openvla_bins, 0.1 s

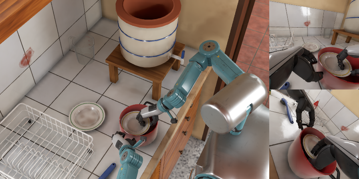R 59 162 1595, -6 64 77, -99 -10 1, 16, tips 15 32 122, 20 61 123, 4 65 123. L -31 217 1519, 35 0 94, 87 37 -32, 46, tips 15 -17 124, 21 -76 125, 3 -78 125. Camera 2270, -1 -65 -76

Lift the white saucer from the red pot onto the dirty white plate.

128 128 128 128 128 128 4 128 128 128 128 128 128 128 128 128 128 128 128 128 128 128 82 127 127 128 128 128 128 128 128 128
